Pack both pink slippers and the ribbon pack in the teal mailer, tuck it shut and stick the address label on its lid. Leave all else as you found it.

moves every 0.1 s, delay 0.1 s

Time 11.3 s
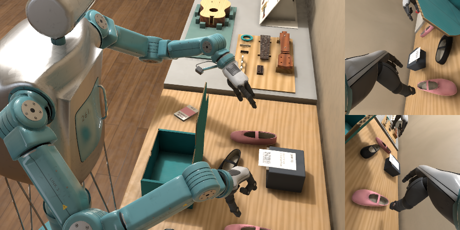C539 R551718434541591497555478580049t515503624i515590625m506544574e456705400 L565718540544589487463532587049t515497624i515410625m506456574e483707607

R500515500500500499500e503521494 L500515500500500499500e504519505
R500508500e502515495 L500509500e504513505
L499503500
hold
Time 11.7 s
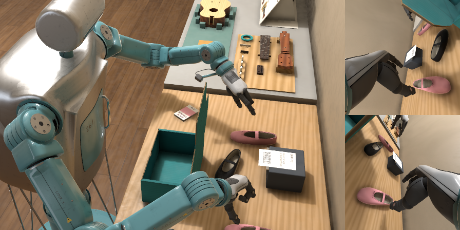C539 R551724434541591497555477580049t515503624i515590625m506544574e457714397 L566724540545588487464532587049t515497624i515410625m506456574e485715609

hold
hold
R500502500
hold
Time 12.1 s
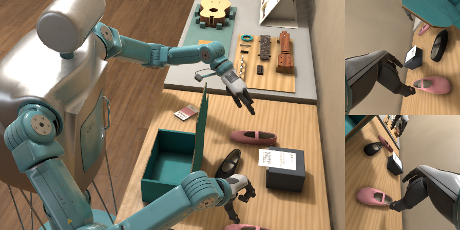C539 R551724434542591497555477580049t515503624i515590625m506544574e457713397 L565724540545588487464532587049t515497624i515410625m506456574e485714610

R501503500499498501500 L503502499501503500500
R505509499498494503500 L507506498503507500500
R511513499496489505500 L512509497507512501500
R517511500493485506500 L515509496510517502500
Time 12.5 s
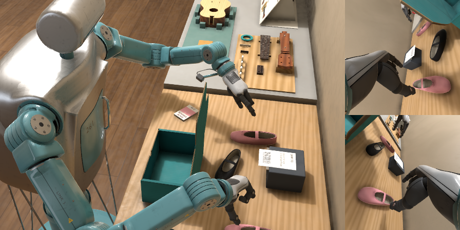C539 R551725434540592498553479582049t515503624i515590625m506544574e459713398 L567725540545588486468530590049t515497624i515410625m506456574e486714609

R519512501491483507500 L515509496511520504500
R517517502491483507500 L513511496511521505500
R512520501492486506500 L511514496511520505500
R507519500494489505500 L510518496511519504500
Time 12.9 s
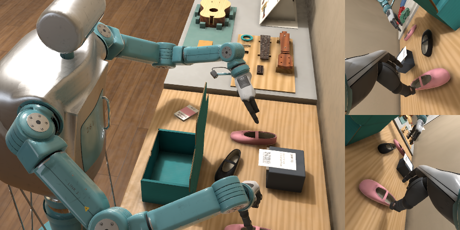C539 R558731434532595496533493594049t515503624i515590625m506544574e471706405 L572729538536592489492515599049t515497624i515410625m506456574e497708600

R503514500497494503500 L507518496510517504500
R501507500499498501500 L505515497508513503500
L503509499505507502500
L501504500
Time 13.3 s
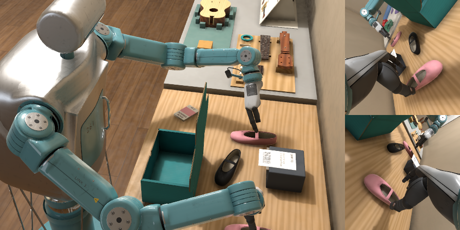C539 R560737434528596494523500597049t515503624i515590625m506544574e475703409 L575736537529596493516502599049t515497624i515410625m506456574e505703590

R500500500500500500500
L500501500500500500500
hold
L500500500
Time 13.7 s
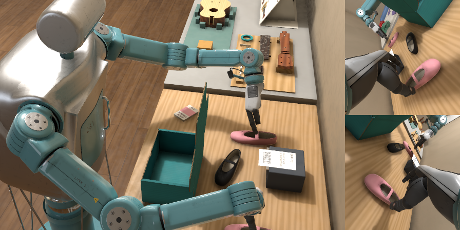C539 R560737434528596493523500597049t515503624i515590625m506544574e475703409 L575737537528596494519500598049t515497624i515410625m506456574e506702588

R500502500 L500501500
R502510500 L501511501
R503520500t500504500i500496500 L502521501500499500500t500498500i500504500
R503524500500499500500t500505500i500495500m500500499 L503524500i500503500
R503522500t500503500i500497500m500499500 L503521500t500492500i500508500m500500498
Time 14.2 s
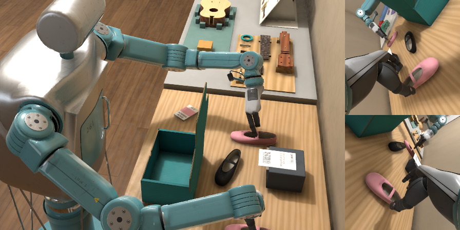C539 R561741434528596494523500597048t515504624i515590625m506544574e476704410 L576742537528596495518500598048t515497624i515411625m506456574e505704588

R502519500t500505500i500495500m500500499 L502518500500499500500t500497500i500501500m500501500
R502516500t500501500i500500501m500500501 L502516500t500495500i500506500m500500499
R502515500 L501515500t500501500i500498500m500500501
R502513500t500498500i500502500 L501513500
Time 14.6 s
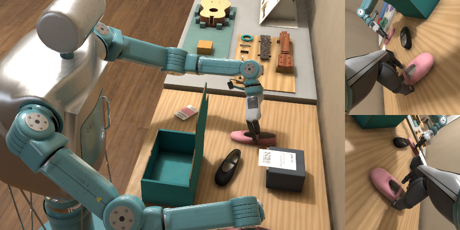C539 R562750434528596494522500597040t515509624i515585625m506544574e476706413 L577750537528596495517500599040t516492624i515416625m506457574e505706585

R500508499 L501508500
Rt500499500
R500500500m500500499
Rt500503500i500497500 Lt500498500i500503500
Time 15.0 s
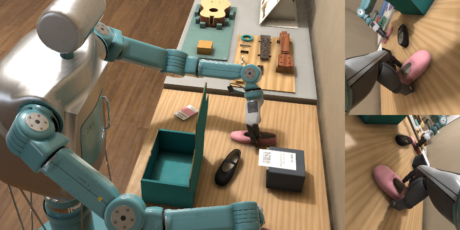C539 R562753434528596494522500597043t515507624i515586625m506544575e476707414 L577753537528596495517500599042t515492625i515414625m506456574e504707584

Rt500508500i500492500 Lt500492500i500509500
Rt500512500i500488500 Lt500489500i500512500
Rt500511500i500488500 Lt500489500i500512500
Rt500510500i500490500 Lt500491500i500505500
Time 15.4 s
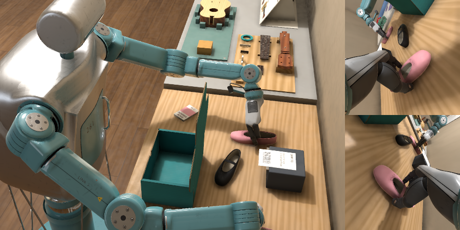C539 R562753434528596494522500597030t515516624i515577625m506544574e476707414 L577753537528596495517500599030t515485625i515423625m506456574e504707584

Rt500499500i500497500 Lt500500499
Rt501506499i501492499m500500498 Lt501494499i501509499m500500497
Rt501512498i502486497m500500497 Lt501488498i502515497
R500499499t501515498i502486497m500500497 L500499500t501486498i502515497m500500497
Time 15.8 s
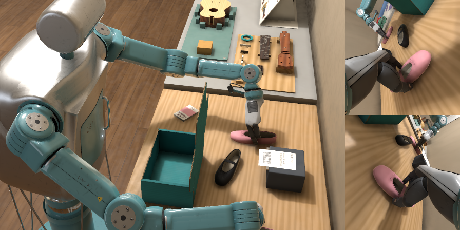C539 R562753434528596494522500597029t515516625i515575626m506544573e476707414 L577753537528596495517500599029t516484624i515425626m506456573e504707584

R500492500t501518497i502483496m500500497 L500492500t501482497i502517496m500500497
R500483500i501484497m500500497 L500483500i501516497m500500497
R500475500m500500497 L500475500m500500497
R500473499m500500497 L500473500m500500497
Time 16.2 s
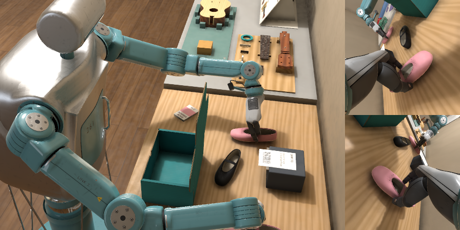C539 R562748434528596494522500597028t515516624i515574625m506544569e476706413 L577749537528596495517500599028t516484624i515426625m506456569e505706585

R500477500 L500476500
R500483500m500500497 L500483500m500500497
R500490500 L501490500
Rm500500497 Lm500500497
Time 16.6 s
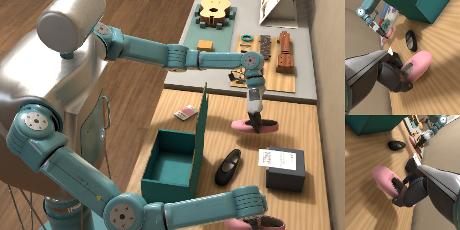C539 R562740434528596494522500597028t515517624i515574625m506544566e477703411 L577740537528596495517500599028t516484624i515426625m506456566e506703587

L500500500
hold
Rm500501499 Lt500483497m500499499
R496498500 L498500500500497500500
R487496500 L495499501499491499500
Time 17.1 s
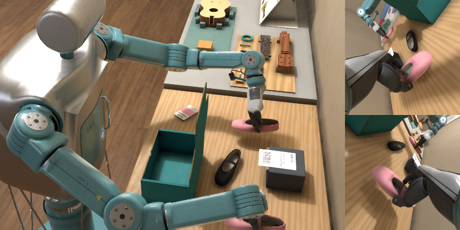C539 R562739434528596494522500597028t515517624i515574625m506544563e477702411 L577739537528596495517500599028t515484624i515426625m506456563e506702586

R477492500 L491497502499484499500
R470488500 L487494503498479499500
R471487500 L484492504498475499500
R477489501 L482491505498474499500e480507529
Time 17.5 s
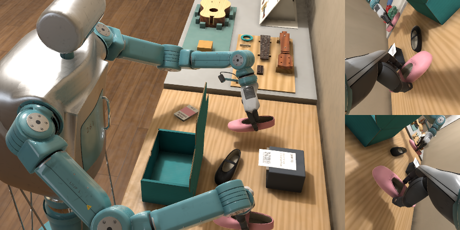C539 R552735434528596493523500597028t515517624i515574625m506545563e470707405 L573738538530595501492502600028t515484624i515426625m506455563e501707594

R486493501 L481490505497474499500
L481491505497474499500
L484493504497478499500
R500500500 L489496503498483499500
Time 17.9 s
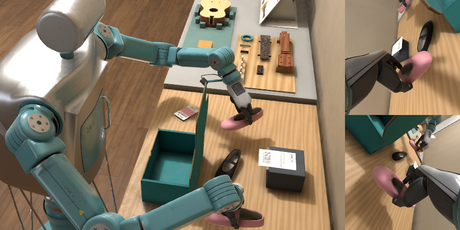C539 R547733434528596494522500597028t515517624i515574625m506545563e466708401 L565734541530595509456506590028t515484624i515426625m506455563e493710604

L494498502499490499500
L497499501
L499499500500499500500
hold
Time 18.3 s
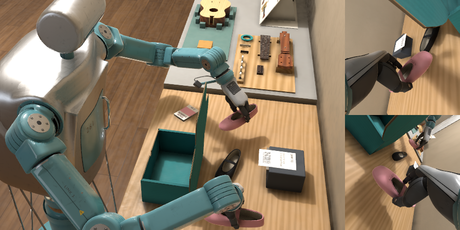C539 R547733434528596494522500597028t515517624i515574625m506545563e466708401 L563733542530595511445508583028t515484624i515426625m506455563e490711606

hold
hold
R500496500e500494499 L500497500e499497499
R500490500e499488500 L500491500e498492499
R500483500t500517497e499483503 L499484500e497485498
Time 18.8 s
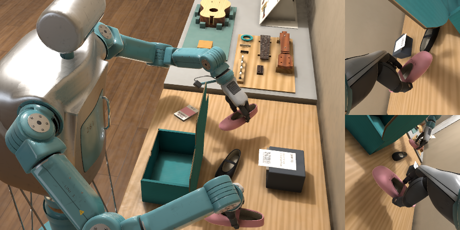C539 R547733434528596494522500597028t515517624i515574625m506545563e466707401 L563733541530595511445507583028t515484624i515426625m506455563e490711606

R499479501e498480506 L499479500e497480498
R499475500e498476506 L500475500500500499500e497477498
R499473499499500500500e499475505 L500472500e498476497
R500475500e499476505 L500475500e498477497
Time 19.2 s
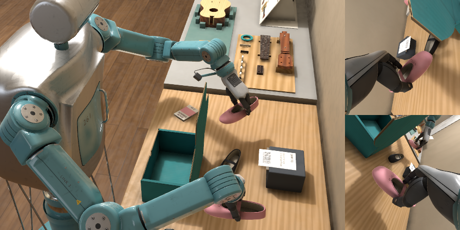C539 R547724434528596494522500597028t515517624i515574625m506545563e465699402 L563724542531594511445508583028t515484624i515426625m506455563e489703605

R501480500e498478506 L500480500e497478497
R500481500e498478506 L500481500e496478498
R500479500e498477505 L500479500e497478497
R500480500e498477505 L499480500e497479497
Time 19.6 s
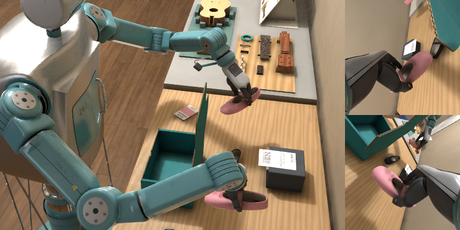C539 R547714434528596493522500597028t515517624i515574625m506545563e465689405 L563714542531594511445508583028t515484624i515426625m506455563e488694604

R500480500e498477505 L499480500e497479497
R500479500e498477505 L500479500e497478497
R500479500e498477505 L500480500e497478497
R500480500e499477505 L500481500e497478498
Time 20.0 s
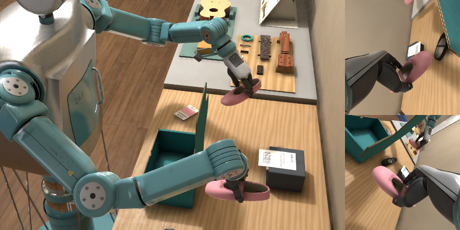C539 R547705434528596493522500597028t515517624i515574625m506545563e464679407 L563705542531594511445508583028t515484624i515426625m506455563e487685603

R500480500e499477505 L500481500e498478498
R500479500e499477505 L500478499e498478497
R500479500e499477505 L500478500e498478497
R500481500e499477505 L500480500e498479497
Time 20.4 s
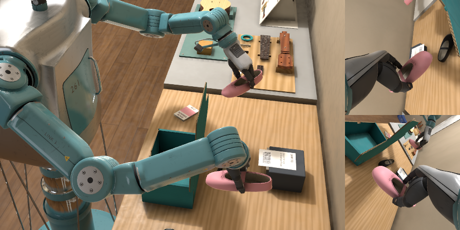C539 R547697434528596493522500597028t515517624i515574625m506545563e464669409 L563697541531594511445508583028t515484624i515426625m506455563e486675602

R500481500e499477505 L500481500500500501500e498479497
R501481500e499478506 L501482500e498479497
R500484500e499479506 L501484500e497480497
R500490500e499485505 L500490500e497486498
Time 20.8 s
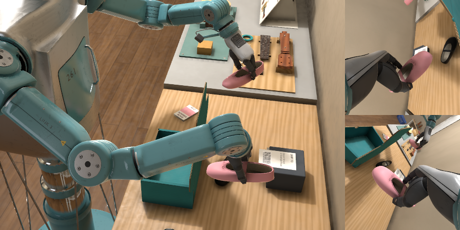C539 R547688434528596493522500597028t514517624i515574625m506545563e464659411 L563688542530595511445508583028t515484624i515426625m506455563e485666601

Re500493504
hold
hold
hold
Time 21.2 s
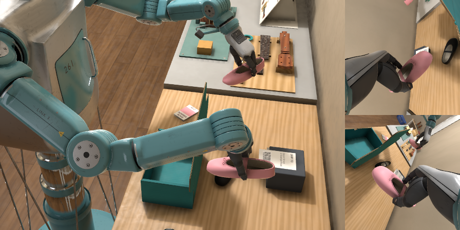C539 R547686434528596493522500597028t514517624i515574625m506545563e463656413 L563686541530595511445507583028t515484624i515426625m506455563e484662600

hold
hold
L494491505503500494500
R500500500 L486483510505500489500
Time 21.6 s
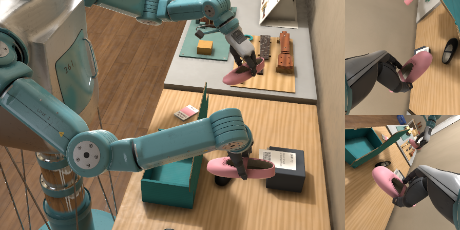C539 R547686434528596493522501597028t514517624i515574625m506545563e463656413 L563686541530595511445507583028t515484624i515426625m506455563e484662600

L470478510506500485500
L456480505505500484500
L447490494502498487500
L445502484498496493500
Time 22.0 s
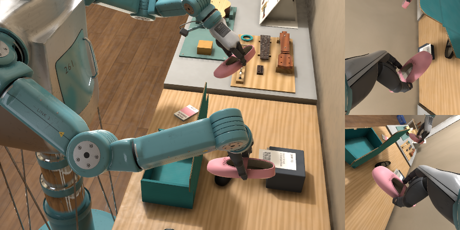C539 R547686434528596493522500597028t514517624i515574625m506545563e463656413 L552678545548586518447512584028t515484624i515426625m506455563e476663610

L447512476496494498500
L451518471494493501500
L455523468493493503500
L458526467493492505500
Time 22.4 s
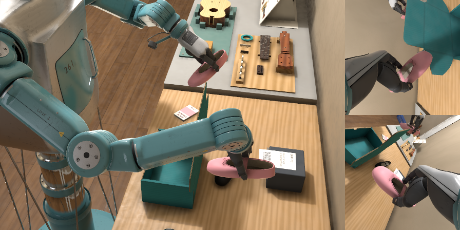C539 R547686434528596493522500597028t514517624i515574625m506545563e463656413 L530682536552583518442519579028t515484624i515426625m506455563e469672610

L463529465493490506500
L467532464493488506500
L472535462494486506500
L477538461494485506500
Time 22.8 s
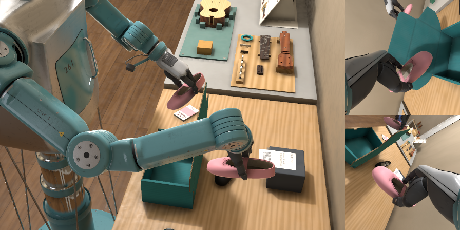C539 R547686434528596493522501597028t514517624i515574625m506545563e463656413 L514694521543589516429522567028t515484624i515426625m506455563e462686595

L484541460495483506500
L491543461496481506500
L500542463498480505500
L507539467500480504500e494502450
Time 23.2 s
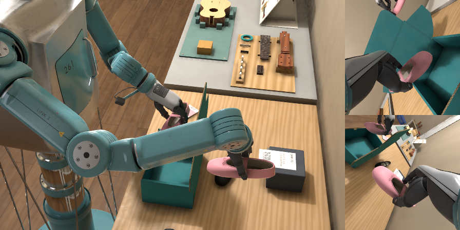C539 R547686434528596493522501597028t514517624i515574625m506545563e463656413 L507711505531593518413520546028t515484624i515426625m506455563e452696573

L509531475500484503500
L508521484500489502500
L505510492500494501500
Lt502484498
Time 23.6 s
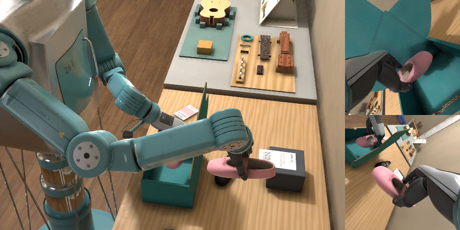C539 R547686434528596493522501597028t514517624i515574625m506545563e463656413 L509725494521595525404515524028t515484624i515426625m506455563e450696556

hold
hold
L501510500
L501520499
